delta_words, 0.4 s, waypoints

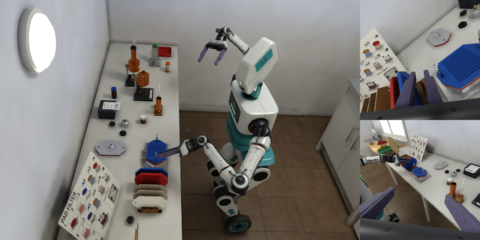R 269 1163 1844, -45 50 -74, -72 28 63, 128. L -5 1398 1210, -87 49 0, 24 43 87, 21. Base. Camera 1553, 5 68 73, 100 -7 0

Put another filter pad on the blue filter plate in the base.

L left 16 up 13 near 82 tipaway 13 ccw 15 tipright 16 B500500500
